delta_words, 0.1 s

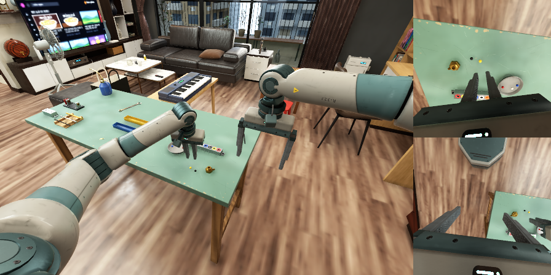R 174 433 451, 0 100 0, -90 0 44, 128. L -69 592 633, 4 97 22, -98 0 19, 23. Camera 1448, 0 61 79, 100 0 0

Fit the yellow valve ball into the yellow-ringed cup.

R right 0 tipaway 0 L left 3 down 6 near 21 tipnear 1
